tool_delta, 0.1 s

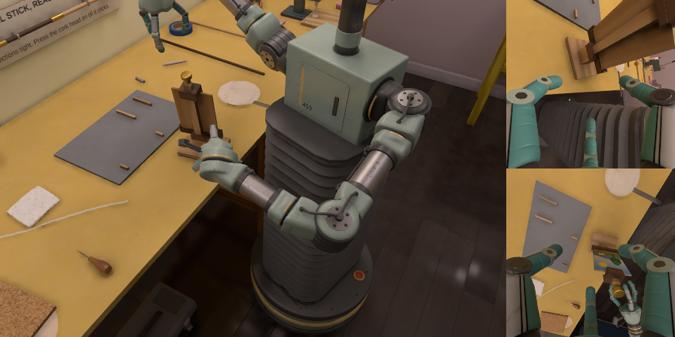R -247 540 1054, 5 99 14, 82 4 -58, 93, tips 0 -55 146, 47 27 146, -47 27 147. L -107 763 817, -12 57 81, -9 -82 57, 94, tips 0 55 146, 48 -28 146, -48 -27 147. Base. Camera 921, 0 71 70, 100 0 0

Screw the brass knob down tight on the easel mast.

done
